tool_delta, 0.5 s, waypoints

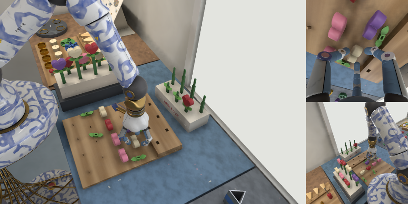R -35 744 546, 0 100 0, 90 0 44, 43, tips 0 -29 147, 26 15 147, -26 15 147. Base. Camera 792, 2 71 70, 100 -4 0

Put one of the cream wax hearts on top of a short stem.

R500500502500500500488t500505500i495497500m505497500 B500500500
